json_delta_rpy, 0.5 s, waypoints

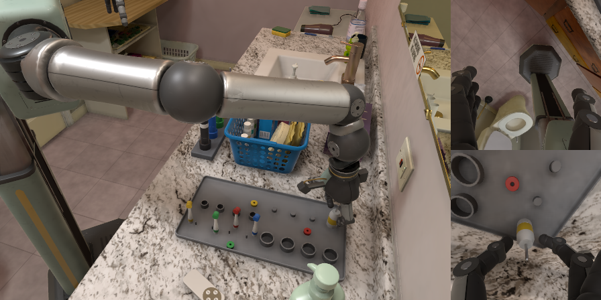R 613 -586 56, 15 1 -99, 24 97 4, 35, tips 0 -27 145, 23 102 129, 0 26 146, -23 102 129. L 301 205 345, 0 0 -100, 0 -100 0, 126, tips 0 76 145, 23 -74 147, 0 -74 147, -23 -74 147. Base. Camera 161 -924 670, 32 70 -64, 91 -42 0

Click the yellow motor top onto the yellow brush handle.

{"right": {"position": {"x": 0.8, "y": 0.2, "z": -3.5}, "rotation": {"roll": 0.1, "pitch": 0.0, "yaw": 0.2}, "grip": 0.17, "thumb": {"thumb_x": 0.0, "thumb_y": 7.3, "thumb_z": -0.1}, "index": {"index_x": 0.0, "index_y": -0.6, "index_z": 0.2}, "middle": {"middle_x": 0.0, "middle_y": -7.6, "middle_z": 0.0}, "ring": {"ring_x": 0.0, "ring_y": 0.6, "ring_z": 0.1}}, "left": {"position": {"x": -0.1, "y": 0.1, "z": 0.3}, "rotation": {"roll": 0.0, "pitch": -0.1, "yaw": 0.0}}, "base": {"forward": -0.1, "left": 0.0, "turn_left": 0.0}}
